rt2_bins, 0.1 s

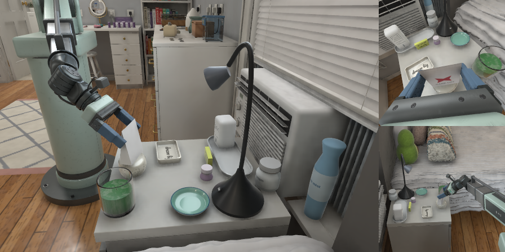R 409 -699 122, 72 -26 -64, -34 -94 0, 83. Camera 507 -1320 444, 11 89 -44, 99 -11 1

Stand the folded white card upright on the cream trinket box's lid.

0 128 128 128 128 128 128 0
